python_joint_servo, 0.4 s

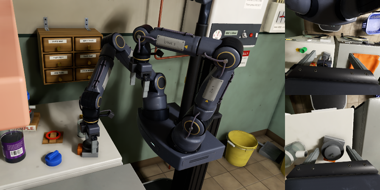R joints -18 52 15 88 -35 57 52, 476 11 48, 0 0 -100, 0 100 0, 90. L joints -57 6 -11 97 -13 92 48, 290 61 328, 0 0 -100, 0 100 0, 110. Torso joints 515. Base. Camera 723 897 765, -43 -79 -44, -90 43 10
right.servo_j([-0.316, 0.902, 0.255, 1.533, -0.614, 0.998, 0.909])
right.gripper.move(0.090)
left.servo_j([-1.003, 0.098, -0.194, 1.698, -0.220, 1.604, 0.829])
left.gripper.move(0.110)
torso.move(0.515)
base.move(0.000, 0.000, 0.000)

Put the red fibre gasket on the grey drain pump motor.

right.servo_j([-0.306, 0.875, 0.274, 1.512, -0.604, 1.048, 0.848])
